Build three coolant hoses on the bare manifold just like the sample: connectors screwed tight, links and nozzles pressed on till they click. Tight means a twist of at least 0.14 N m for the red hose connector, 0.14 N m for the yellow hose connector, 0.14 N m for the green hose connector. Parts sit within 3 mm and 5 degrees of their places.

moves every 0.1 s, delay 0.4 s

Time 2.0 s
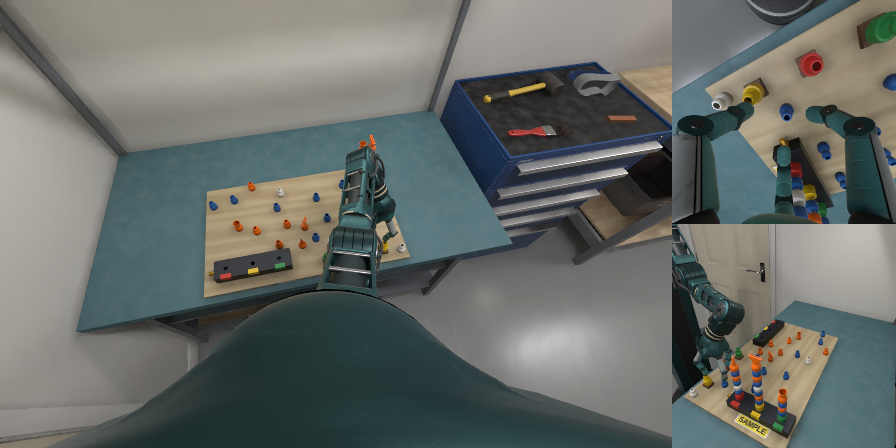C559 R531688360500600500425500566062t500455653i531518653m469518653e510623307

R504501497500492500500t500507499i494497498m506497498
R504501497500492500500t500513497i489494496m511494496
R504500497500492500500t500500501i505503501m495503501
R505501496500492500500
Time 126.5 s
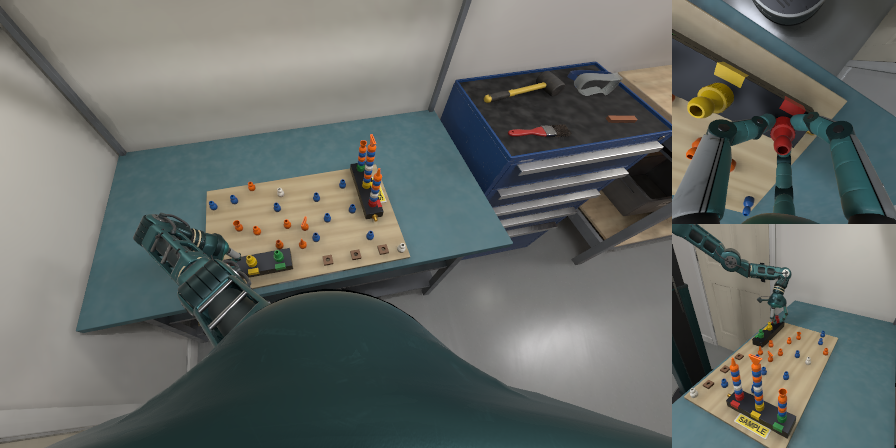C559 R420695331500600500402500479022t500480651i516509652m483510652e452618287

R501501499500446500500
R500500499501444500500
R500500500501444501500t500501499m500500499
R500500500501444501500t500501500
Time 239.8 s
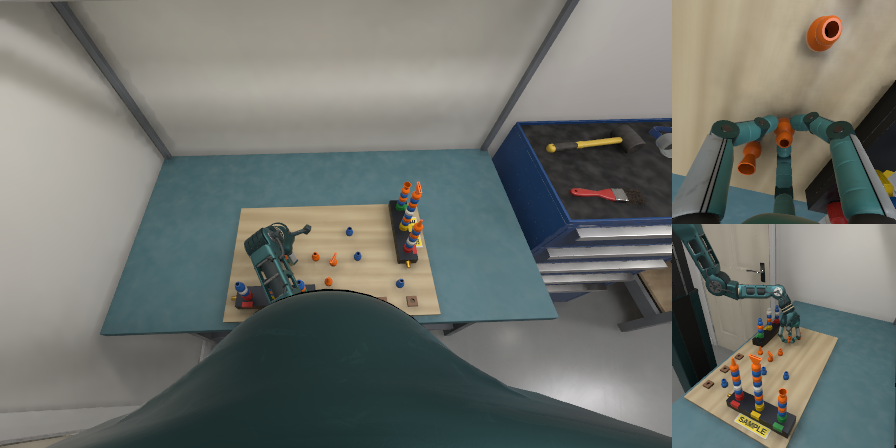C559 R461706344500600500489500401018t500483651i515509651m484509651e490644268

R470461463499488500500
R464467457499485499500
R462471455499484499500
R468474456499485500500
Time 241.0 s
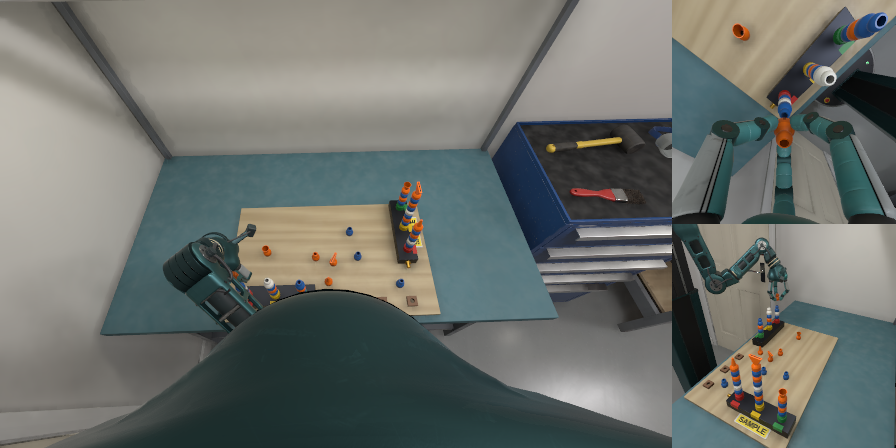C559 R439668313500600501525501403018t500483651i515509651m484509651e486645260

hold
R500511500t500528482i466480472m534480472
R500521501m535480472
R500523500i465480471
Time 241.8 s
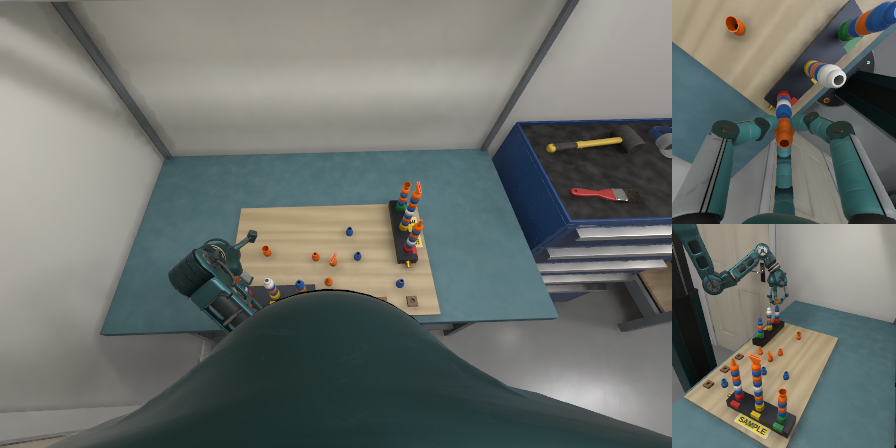C559 R438676313500600500525500403018t500483651i515509651m484509651e489646258

R501515499499500500500
R501516498
hold
R501514499498500498500
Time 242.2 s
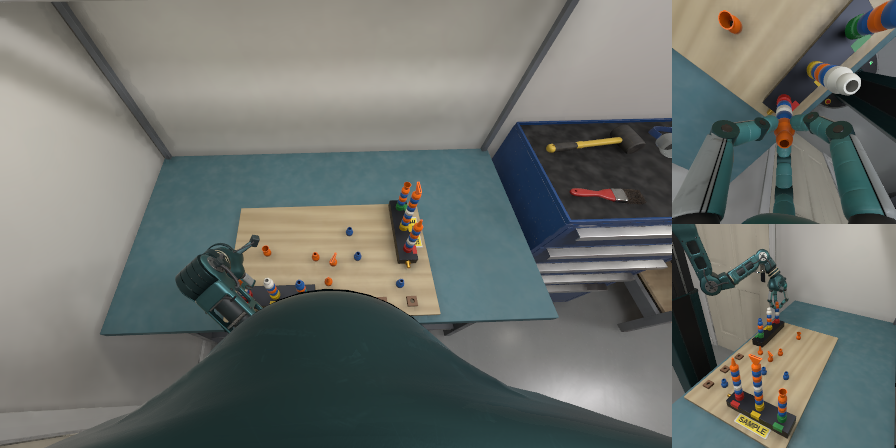C559 R438680313500600501525501403018t500484651i515509651m484509651e490646257

hold
hold
R501507499499500499500t500521488i472484481m528484481
R501501500t500508496i490494495m510494495
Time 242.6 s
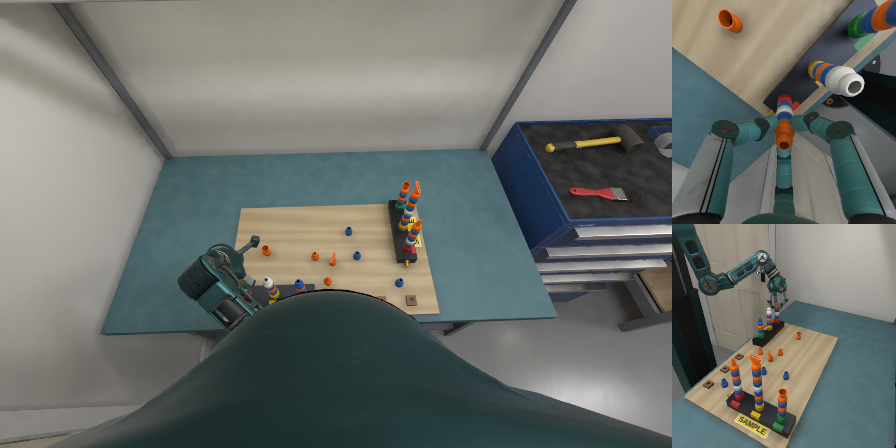C559 R438680314499600501525501403018t500484650i515508650m484509650e489646257

R500500500t500499500i500500501m500500501
R500499500i501500500m499500500
R500491500500500500500t500499500i501500500m499500500
R501482500t500499499i501501499m499501499
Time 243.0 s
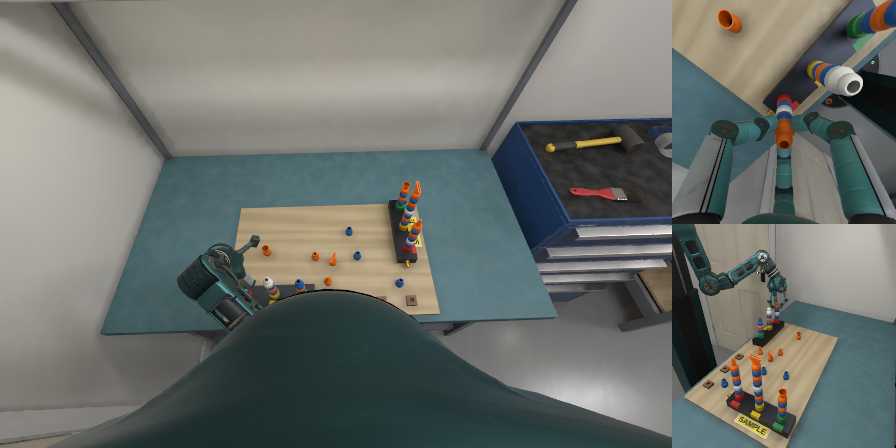C559 R438680313500600500525500403019t500483651i515509651m484509651e490646257

R501475501t500495500i505503500m496502500
R504475502500501500500t500489501i509505501m492505501
R511478509500505500500t500490502i509505501m492505501
R522482518500509500500t500493501
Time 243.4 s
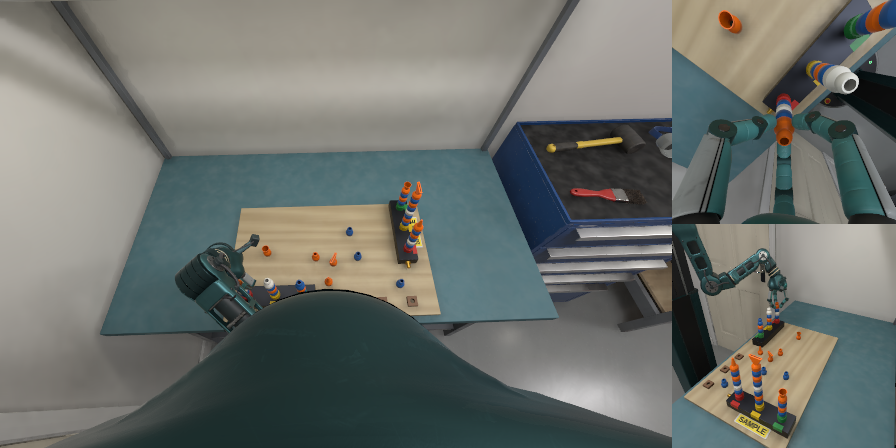C559 R438676313500600500525500403023t500481651i517510651m482510651e489646257

R536488528500514499500
R548494536500518499500t500498500i502501500m498501500
R554503540500520500500
R554511540500520500500
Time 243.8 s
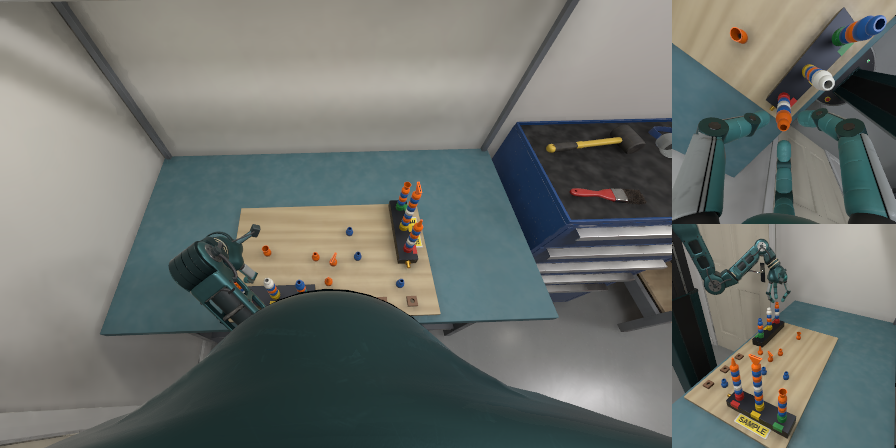C559 R443667316499600500518500402043t500470652i526515652m474515652e487645261

R552519539500519499500
R550524537500518499500
R548528536501516499500
R547530535501515499500
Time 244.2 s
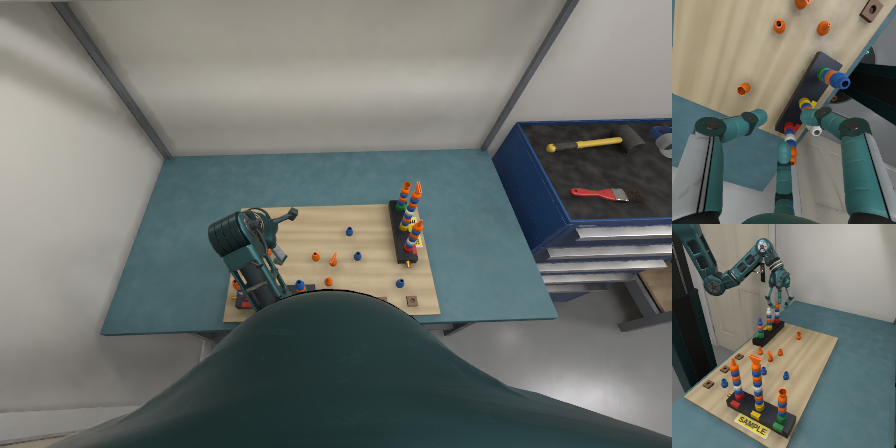C559 R463667332499600500492500400047t500468652i527516652m473516652e491645266

R547532535501515499500
R546532535501514500500
R546532535501513500500
R544531534501512499500
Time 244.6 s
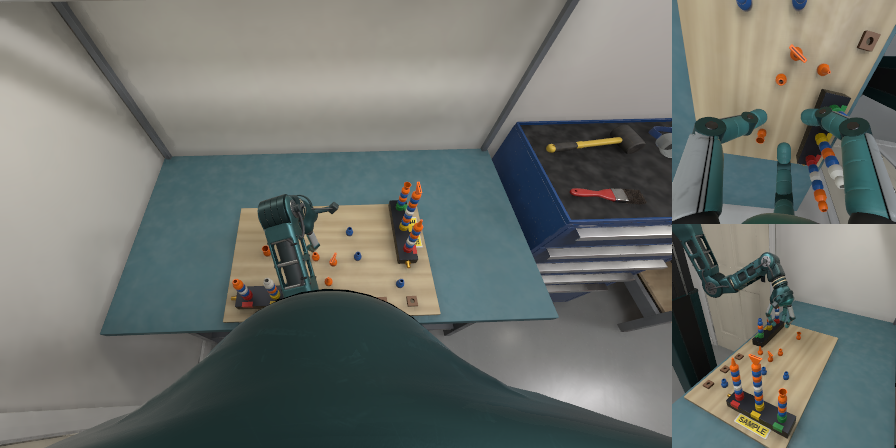C559 R484678347500600499468499405047t500468652i527516652m472516652e495644271

R540528531501510499500
R534525527501508499500
R524519519502506500500
R513513511
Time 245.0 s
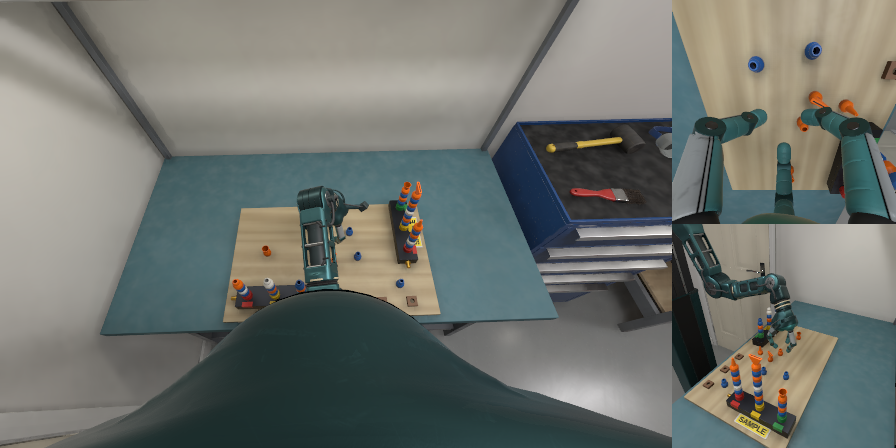C559 R503691361500600499451499413047t500468652i528516652m472516652e499640281

R505509505501501499500
R501508502
R499505500
hold
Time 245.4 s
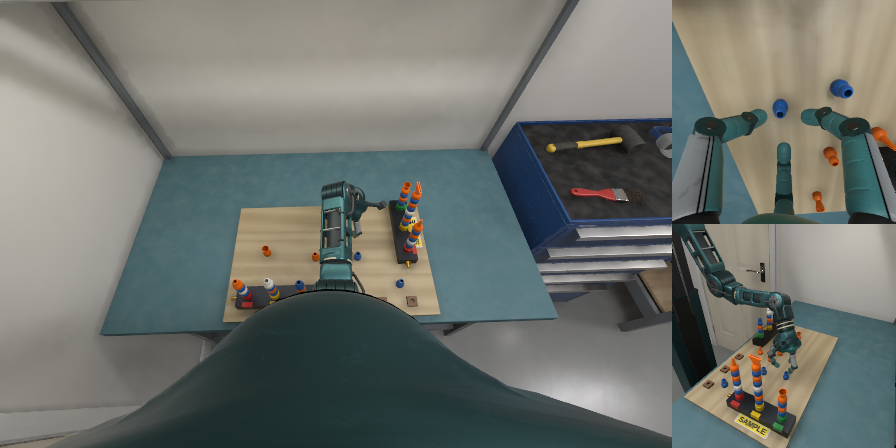C559 R514699369499600500443499418047t500468652i528516652m472516652e503636288

hold
hold
R500516500t500505500i496498500m504498500
R500529500t500510500i491495500m509495500
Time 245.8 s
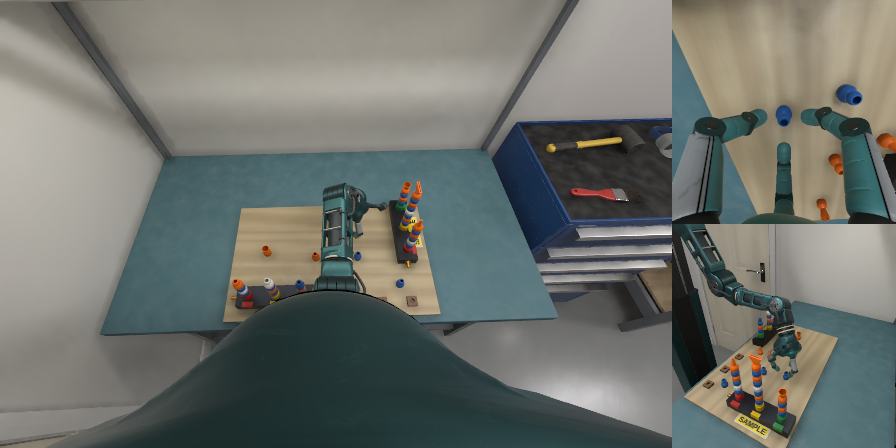C559 R514701370500600500443500418047t500468652i528516652m472516652e503636289

R500528499t500511500i490494500m510494500
R500516500t500511500i490494500m510494500
R500507500t500503499i496497498m504497498
R500504500t500513494i483490491m517490491
Rt500524486i471483479m529483479
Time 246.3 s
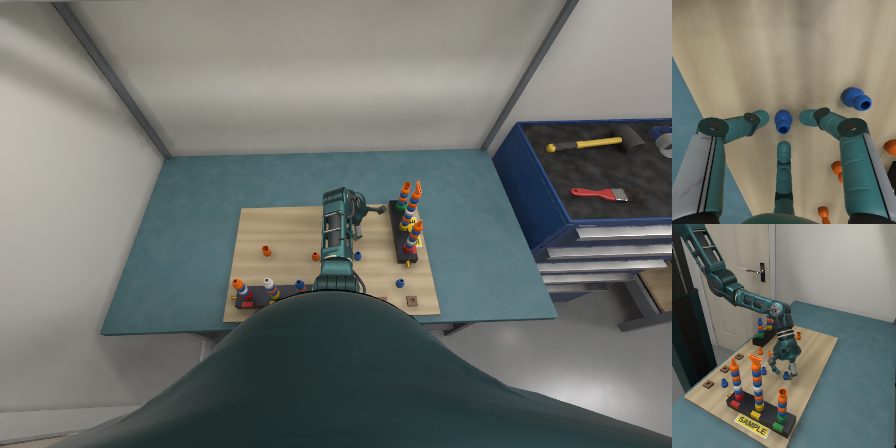C559 R514709370500600500443500418035t500475652i522513652m477513652e503635291

Rt500529482i465480472m534480472
hold
R499501498
R499494498m533481473
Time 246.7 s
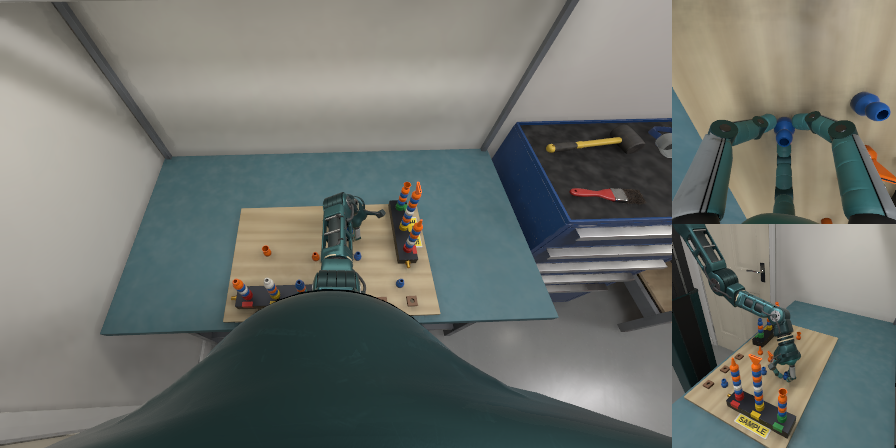C559 R514711370500600500443501418020t500482651i516509651m484509651e503634293

R498487497
R491479493500498500500
R481476485500496500500
R469470477500493500500
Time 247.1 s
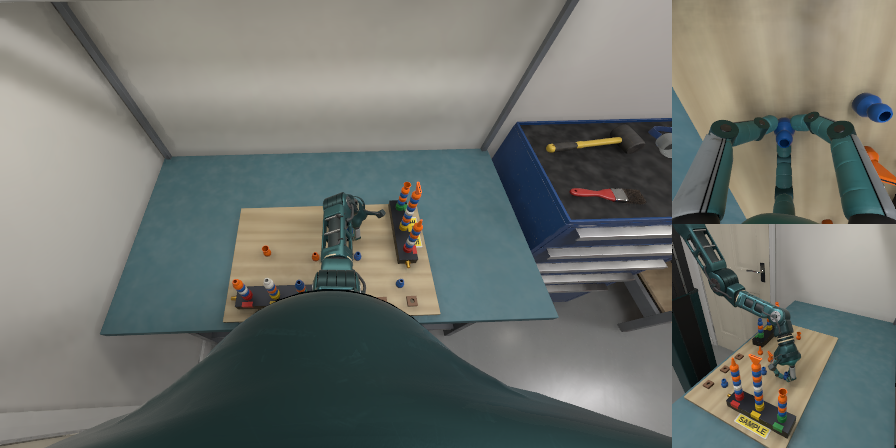C559 R514711370500600500443500418018t500483650i515509651m485509650e503635291

R461466470500490500500
R456465466499488500500
R453467465499487501500
R451470464499486501500
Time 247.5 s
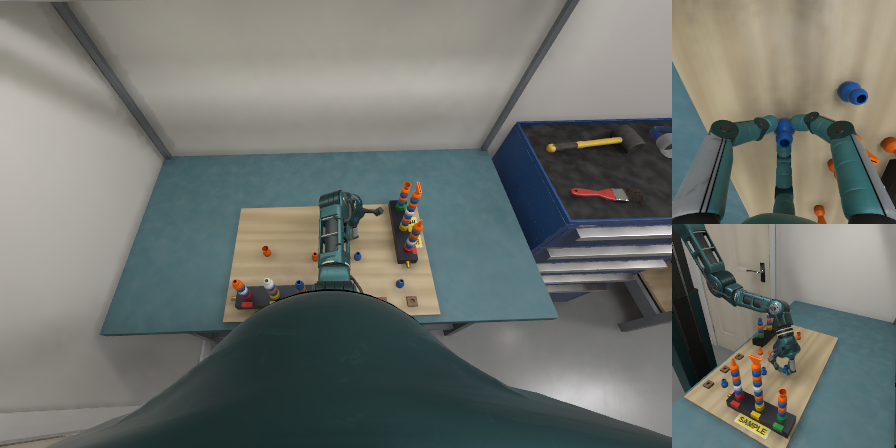C559 R509702365501600501446501416018t500483650i515509651m485509650e500639283

R450474464499485500500
R449476463499484500500
R447476463499482500500
R447476462499481501500
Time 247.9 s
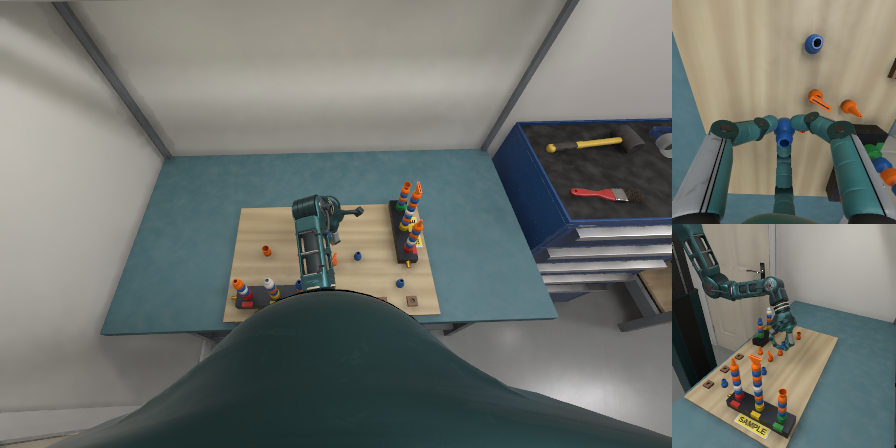C559 R491688352500600501461501408018t500483650i515509651m485509650e496644270

R446476461499481501500
R448474461499481500500
R449473462499481500500
R454474465499482501500
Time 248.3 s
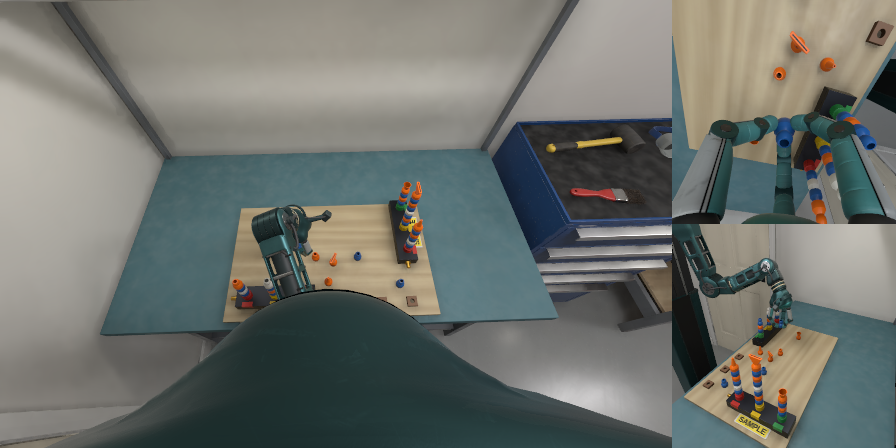C559 R470678337501600501484501401018t500483650i515509651m485509650e493645263

R460478469498484501500
R472486478499489500500
R484495487499494500500
R493502495
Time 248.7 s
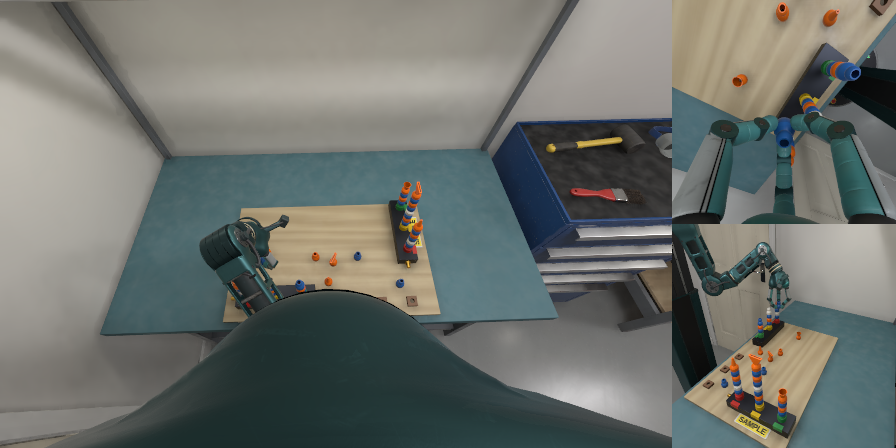C559 R449667321500600501511501401018t500483650i515509651m485509650e487645261

R497505499499499501500
R500504500
R501502500
hold
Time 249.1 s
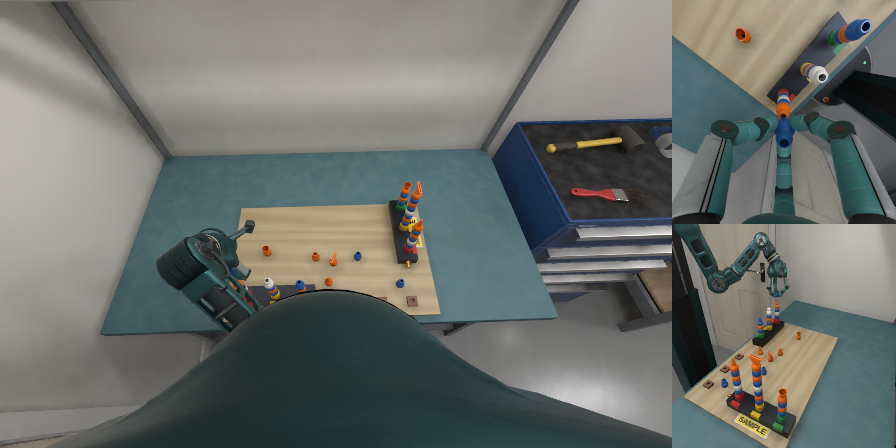C559 R439663313501600501524500403018t500483650i515509651m485509650e484644261

hold
R500511501
R501522501
R501523500
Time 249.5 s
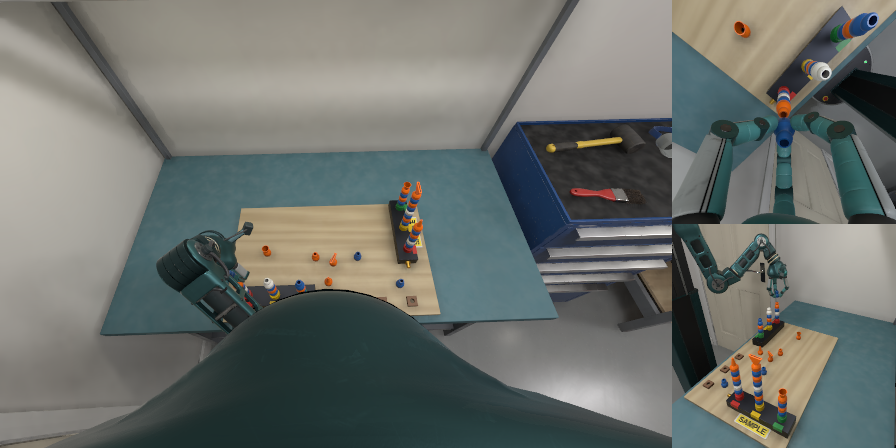C559 R438664312500600500525500403018t500483650i515509651m485509650e484644261

R501516500
R500512500
R500511500
R500513500
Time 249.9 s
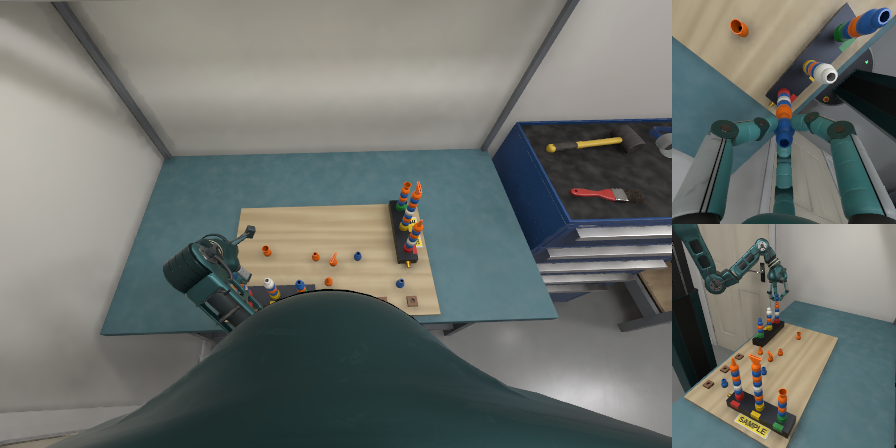C559 R439671313500600500525500403018t500483650i515509651m485509650e487645259

R501515499500500499500
R502515499
R502515499
hold
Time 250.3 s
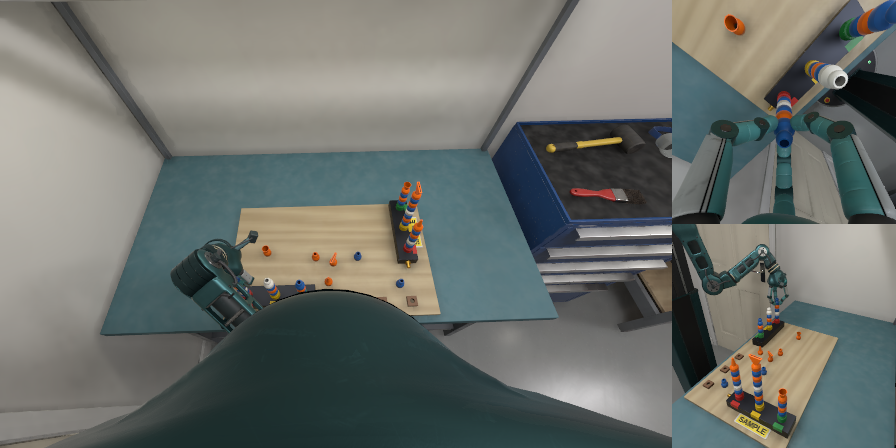C559 R438675313499600500525501403018t500483650i515509650m485509650e489646258

hold
hold
R502507500t500521488i474485482m526485482
R501501500t500507497i490494496m510494496
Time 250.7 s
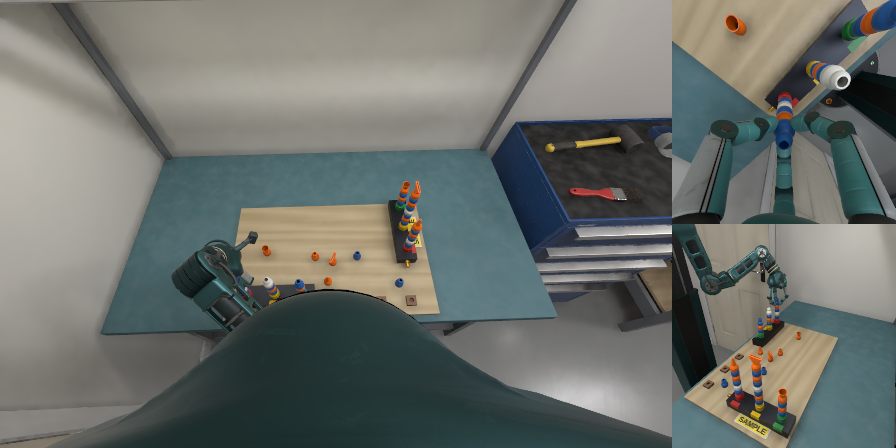C559 R438675314499600501525502403018t500483650i515509650m485509650e488646258

R500500501499500499500t500499500i500500501m501500500
R501499501t500499500i501500500m499500500
R502491500t500499499i501500499
R502482500t500498500i501501499m499500499
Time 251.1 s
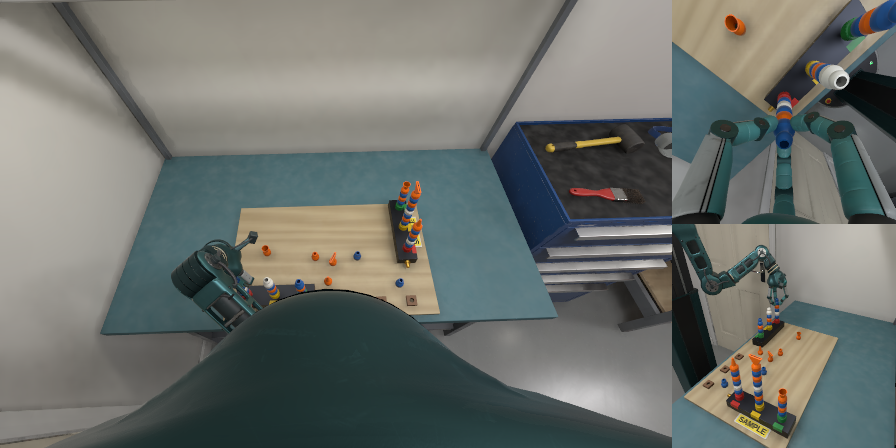C559 R438675313500600500525500403019t500483650i515509650m484509650e488646258

R502474501500501500500t500494500i505503500m496502500
R505473502500503500500t500490501i509505501m492505501
R517476505500508500500t500491502i508505502m492505502
R531481508500515500500t500494501i506504501m494504501
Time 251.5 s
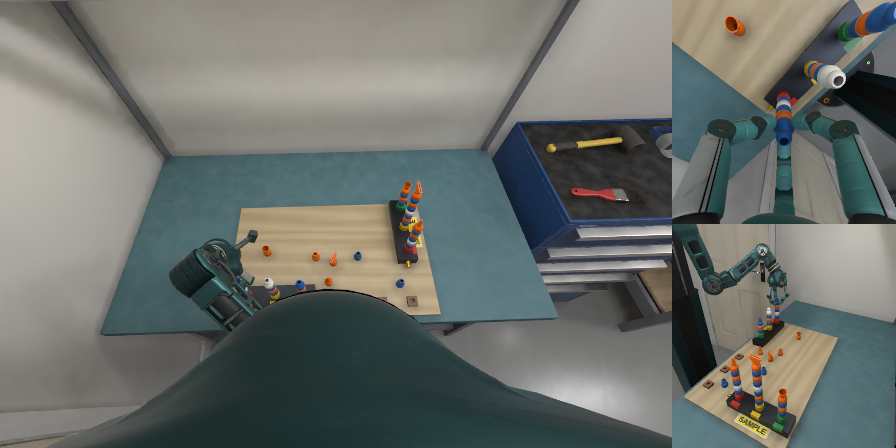C559 R439671313500600500525500403023t500481650i517510650m483510650e487645259

R547490513500524500500t500497501m496502501
R558499516500530500500i502501501
R562509518500533500500t500499501
R560518519500533499500t500499500
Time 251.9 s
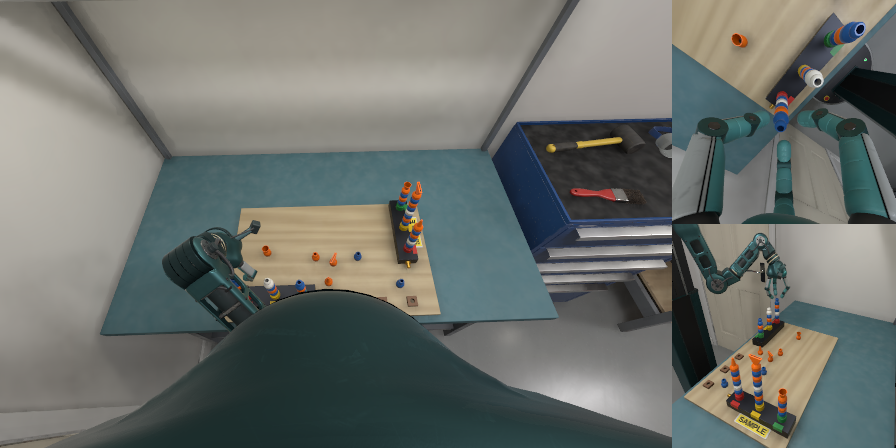C559 R446661315500600500513500401042t500470652i525515652m475515652e486645262

R555529516500532499500
R550537512500529499500
R544546508500526499500
R539550504500522499500
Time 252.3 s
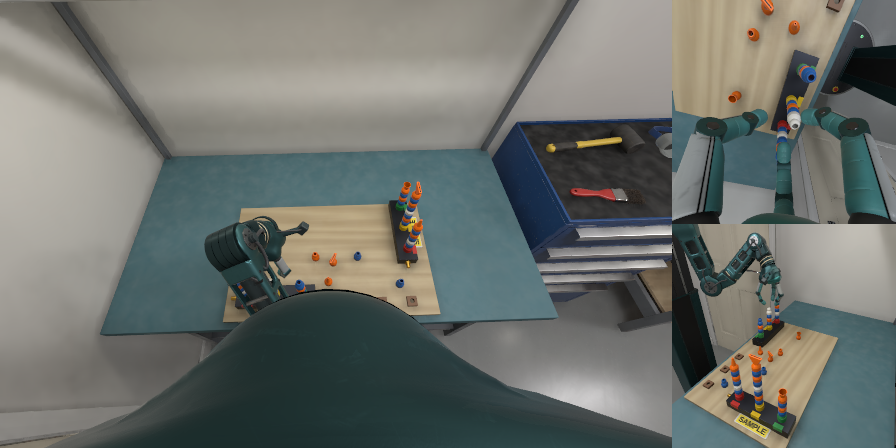C559 R469664322499600500469500405047t500469653i527516653m473516652e493646261

R533550501501519499500
R526544501501515499500
R518534501501511499500
R511524500500507499500
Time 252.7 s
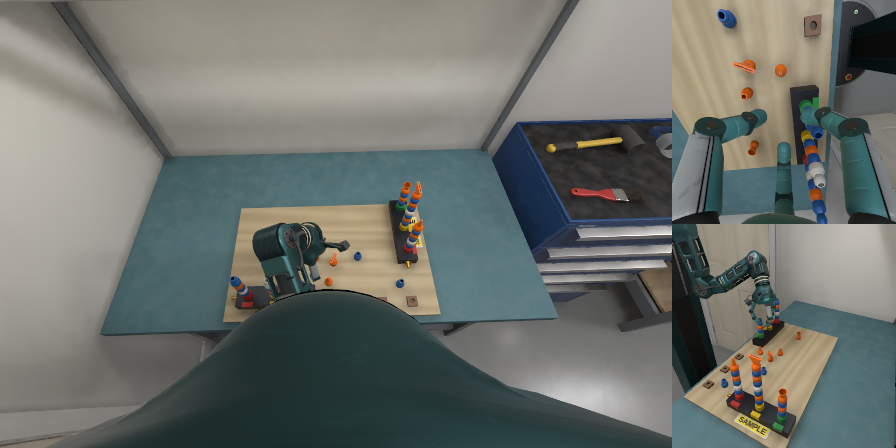C559 R488681325499600499437499423047t500468652i527516653m473516652e499647255

R505515500
R502509500501501500500
R500505500
hold
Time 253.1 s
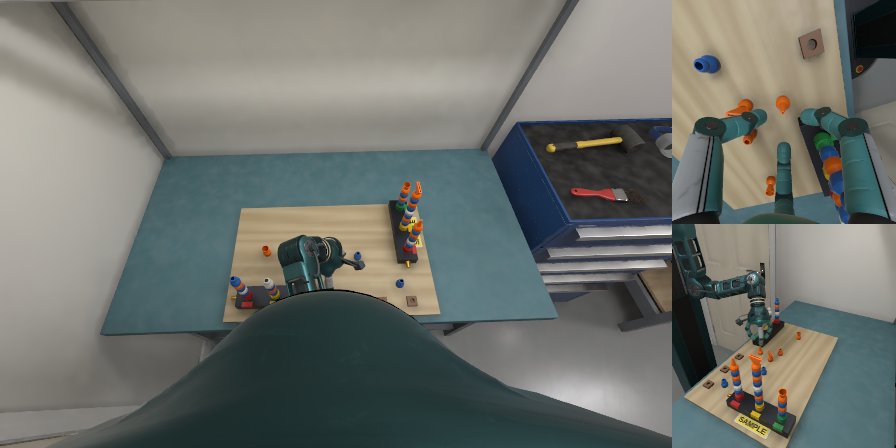C559 R496696326500600500424500435047t500468652i527516653m473516652e501647251

hold
hold
R500521500t500505500i495497499m504497500
R500540500t500511500i490494499m509495500
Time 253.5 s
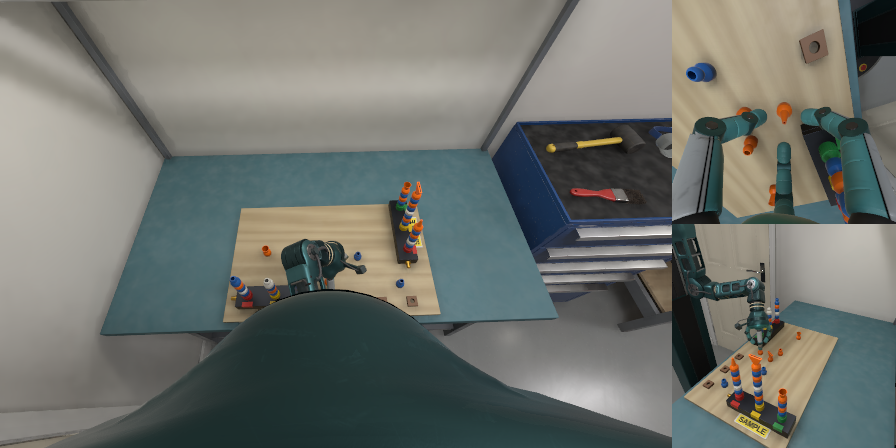C559 R497698326500600500424500435047t500468652i527516653m473516652e501647251

R500537499t500511500i489494500m510494500
R500520500500500500500t500511500i490494500m510494500
R500507500t500507497i491495496m510494496
R500504499t500518491i478487486m522487486
Rt500525485i469482477m531482477
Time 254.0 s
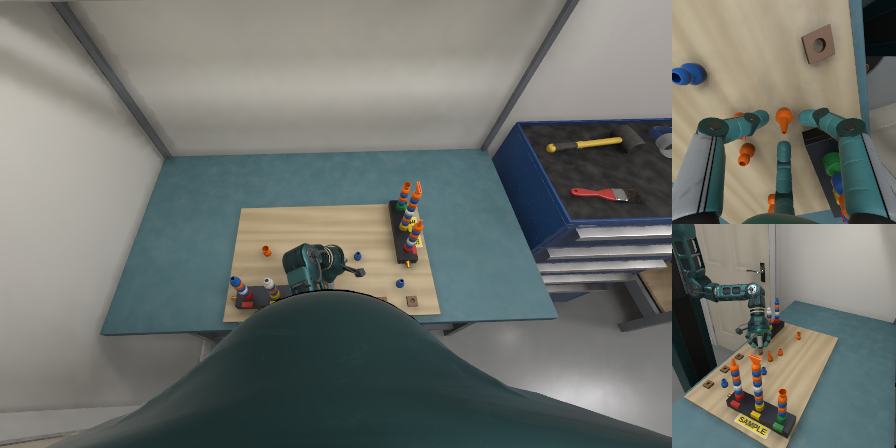C559 R497708326500600500424500435033t500476652i521512652m478513652e501647251

Rt500527484i468482475m532481475
Rt500528483i467481473m534481473
R500501499i466481472m534480472
R500493499t500528482
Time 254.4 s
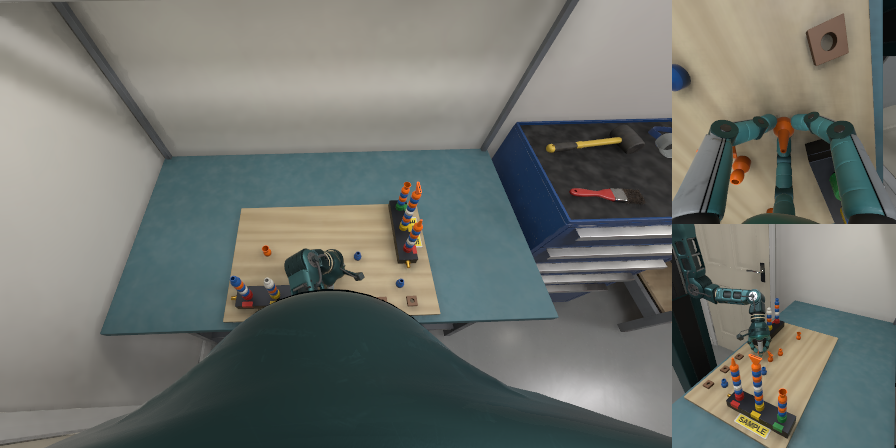C559 R497711326500600501424500435019t500482651i515509651m484509651e501647251

R500483499
R499469500
R497459499500498500500t500528483
R489450499500493500500
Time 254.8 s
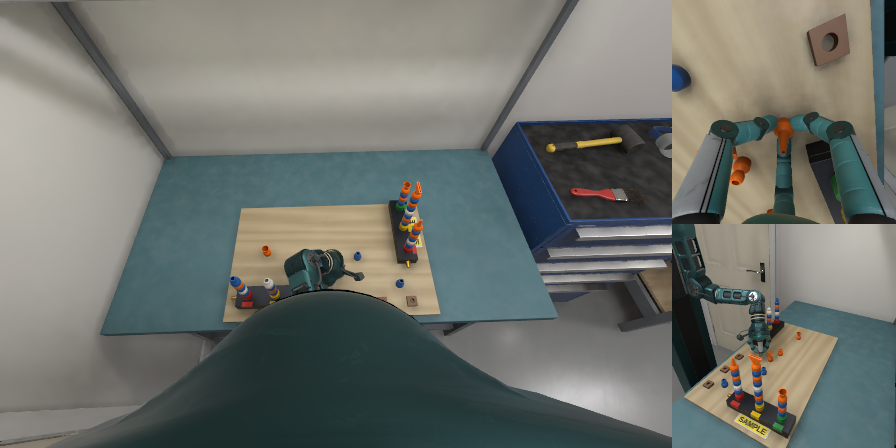C559 R497711326500600500424500435018t500483651i515509651m485509651e501647251

R480446498499488500500
R473446497499484500500
R468449496499481500500
R462454493499478500500
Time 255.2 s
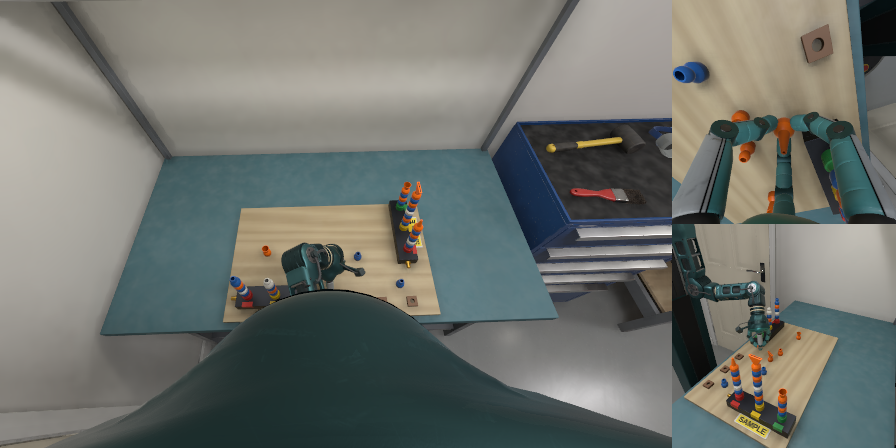C559 R496697325500600501425501434018t500483651i515509651m485509651e501647251

R457460491499475500500
R451470488500472501500
R446478485500469501500
R441483484499468500500
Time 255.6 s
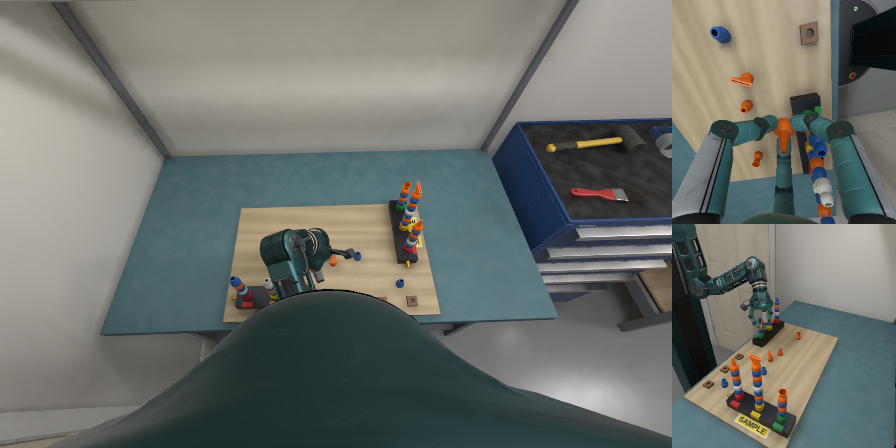C559 R484676324500600501443501418018t500483651i515509651m485509651e498647256

R438484484499468500500
R441485486499471501500
R449486489499476501500
R465491493500484501500
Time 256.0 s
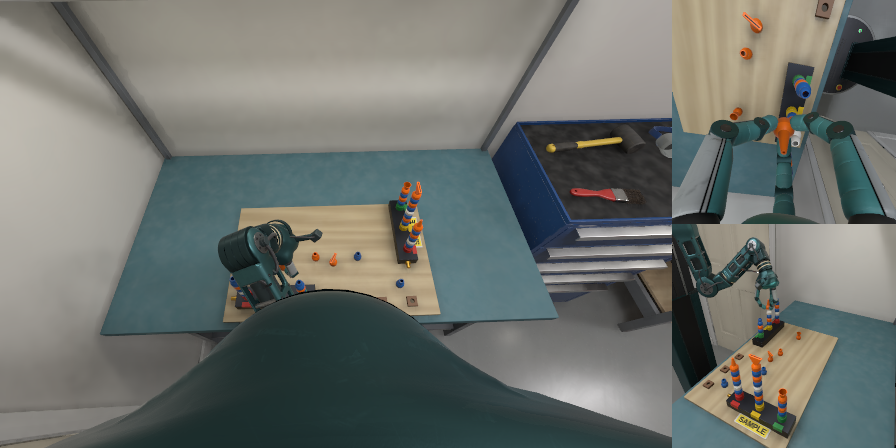C559 R464664318500600501480501402018t500483651i515509651m485509651e491646260

R481497496500491501500
R493503498
R498505500
hold
